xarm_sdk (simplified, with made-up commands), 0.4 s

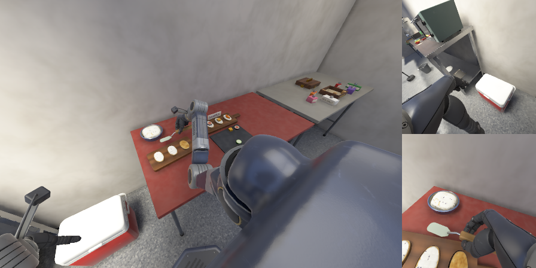R 564 -448 97, 12 33 -93, 88 -47 -5, 15, tips 15 31 124, 23 61 126, 6 61 125, -10 43 56, -22 41 51. L 433 130 173, 18 -21 -96, -73 -68 1, 96, tips 15 12 123, 21 -106 124, 4 -106 125, -13 -107 122, -28 -104 102. Base. Head -51 43. Camera 85 -65 623, 46 -57 -68, -78 -63 0
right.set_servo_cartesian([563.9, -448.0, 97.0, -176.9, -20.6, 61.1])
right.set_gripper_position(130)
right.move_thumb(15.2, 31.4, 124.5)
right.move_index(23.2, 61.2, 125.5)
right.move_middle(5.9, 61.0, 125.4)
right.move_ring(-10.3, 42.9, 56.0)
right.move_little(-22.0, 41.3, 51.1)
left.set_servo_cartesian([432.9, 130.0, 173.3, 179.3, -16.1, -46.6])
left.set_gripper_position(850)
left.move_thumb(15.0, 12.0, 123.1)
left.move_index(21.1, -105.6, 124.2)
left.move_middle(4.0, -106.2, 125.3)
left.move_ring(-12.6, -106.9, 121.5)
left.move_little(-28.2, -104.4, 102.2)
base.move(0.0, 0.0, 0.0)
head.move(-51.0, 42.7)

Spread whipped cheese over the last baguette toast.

right.set_servo_cartesian([649.5, -456.9, 143.4, -177.6, -3.9, 61.1])
right.set_gripper_position(2)
right.move_thumb(16.8, 51.3, 118.1)
right.move_index(21.7, 51.0, 122.3)
right.move_middle(5.8, 51.2, 120.7)
right.move_ring(-10.6, 42.4, 55.6)
right.move_little(-21.5, 41.3, 51.0)
left.set_servo_cartesian([433.1, 130.3, 173.1, 179.3, -16.1, -46.6])
